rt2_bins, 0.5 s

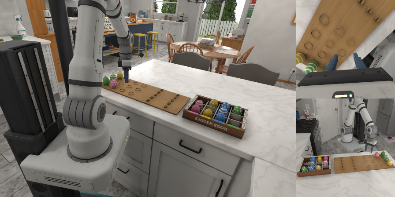R 74 451 94, 1 -1 -100, 37 -93 1, 50. Base. Camera 322 -434 475, -11 87 -48, 99 15 6

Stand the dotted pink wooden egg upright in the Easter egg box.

0 67 152 128 128 128 128 139 128 128 128
